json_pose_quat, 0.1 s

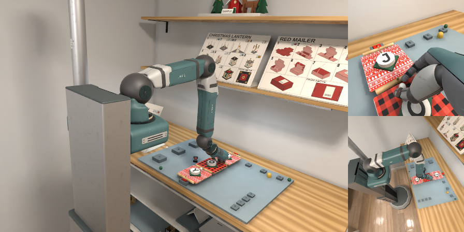R 612 -2 937, 42 50 -75, 64 -76 -15, 9, tips 15 30 125, 15 64 126, 6 43 73. Base. Camera -484 -718 1582, 68 66 -30, 71 -70 5
{"arm": {"position": [0.612, -0.002, 0.937], "rotation": [0.184, -0.888, -0.297, -0.299], "gripper": 0.009, "thumb": [0.015, 0.030, 0.125], "index": [0.015, 0.064, 0.126], "middle": [0.006, 0.043, 0.073]}, "base": [0.000, 0.000, 0.000]}

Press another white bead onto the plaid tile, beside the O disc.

{"arm": {"position": [0.612, -0.002, 0.935], "rotation": [0.193, -0.887, -0.280, -0.312], "thumb": [0.015, 0.029, 0.125], "index": [0.015, 0.063, 0.126], "middle": [0.006, 0.044, 0.073]}}
